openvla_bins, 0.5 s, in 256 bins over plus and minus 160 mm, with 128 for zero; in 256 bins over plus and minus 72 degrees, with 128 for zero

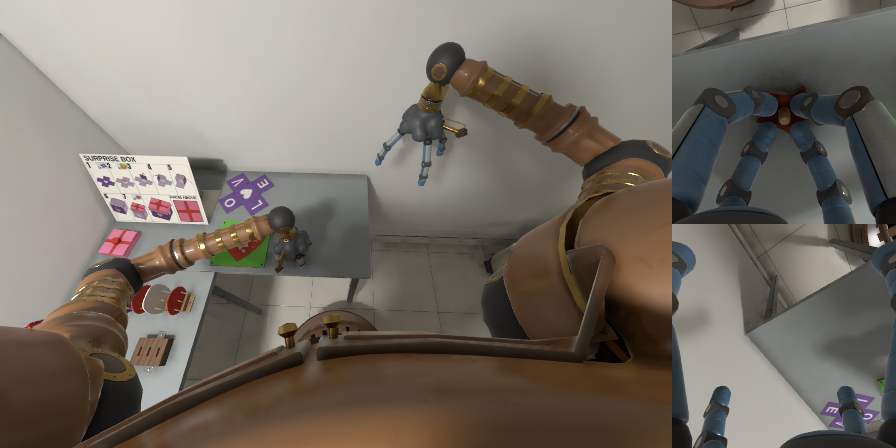R 251 -230 763, 0 49 87, -98 17 -10, 195, tips 0 -110 179, 109 0 179, 0 109 179, -109 0 179. L -161 125 911, 0 48 88, -85 46 -25, 25, tips 0 22 179, 22 0 179, 0 -22 179, -22 0 179. Base. Camera 1686, 0 -48 -88

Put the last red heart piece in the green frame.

128 128 128 128 128 128 255 128 128 128 128 128 128 128 128 128 128 128 128 128 128 129 128 128 128 18 128 124 128 124 128 128 128 133 128 133 128 128 128 128 128
